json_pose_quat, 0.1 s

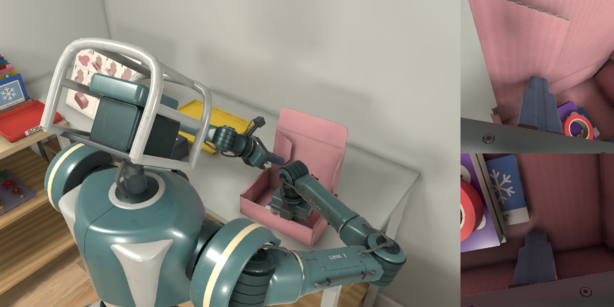R 438 -117 15, 6 0 -100, 5 -100 1, 0. L 553 2 134, 66 -47 -58, -57 -82 1, 0. Base. Camera -295 -470 882, 63 49 -60, 60 -80 -2
{"right": {"position": [0.438, -0.117, 0.015], "rotation": [0.003, 0.999, 0.023, 0.031], "gripper": 0.000}, "left": {"position": [0.553, 0.002, 0.134], "rotation": [0.143, 0.848, -0.264, 0.436], "gripper": 0.000}, "base": [0.000, 0.000, 0.000]}

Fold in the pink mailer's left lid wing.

{"right": {"position": [0.437, -0.116, 0.005], "rotation": [0.003, 0.999, 0.023, 0.030]}, "left": {"position": [0.553, 0.005, 0.134], "rotation": [0.147, 0.845, -0.273, 0.435]}}
